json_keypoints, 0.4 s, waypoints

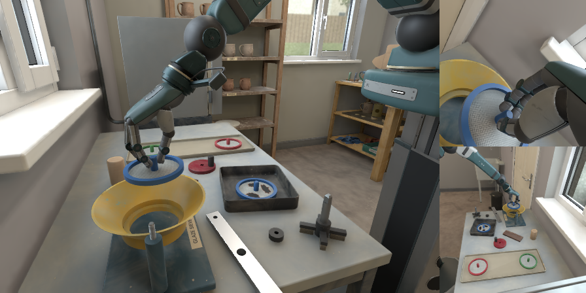R 699 278 1015, 0 0 -100, 92 38 0, 6, tips 15 36 124, 24 57 125, 6 56 125. Camera 564 688 1198, 2 -93 -36, -100 -2 -1
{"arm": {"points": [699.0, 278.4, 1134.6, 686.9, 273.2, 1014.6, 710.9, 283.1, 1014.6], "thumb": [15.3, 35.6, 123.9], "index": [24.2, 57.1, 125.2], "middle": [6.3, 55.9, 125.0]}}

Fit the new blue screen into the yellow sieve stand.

{"arm": {"points": [698.2, 309.0, 1082.6, 689.0, 304.5, 962.6, 707.3, 312.8, 962.6], "thumb": [16.2, 44.5, 120.9], "index": [22.9, 51.5, 123.3], "middle": [6.1, 51.5, 123.1]}}
